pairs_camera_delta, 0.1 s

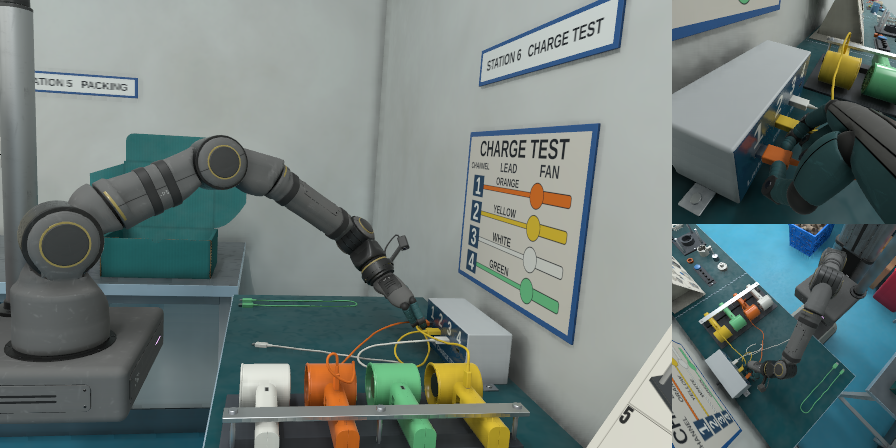R 161 191 974, 52 82 24, 14 19 -97, 5, tips 14 28 90, 16 52 92, 5 38 53. Base. Camera 356, 5 -99 -14

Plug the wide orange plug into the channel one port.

position x=+5 y=-2 z=+2 rotation rx=+0.1 ry=-0.1 rz=-0.1 grip=-5 thumb thumb_x=+3 thumb_y=+20 thumb_z=-12 index index_x=+3 index_y=-20 index_z=-14 middle middle_x=+0 middle_y=+0 middle_z=+0 | base forward=+0 left=+0 turn_left=+0.0
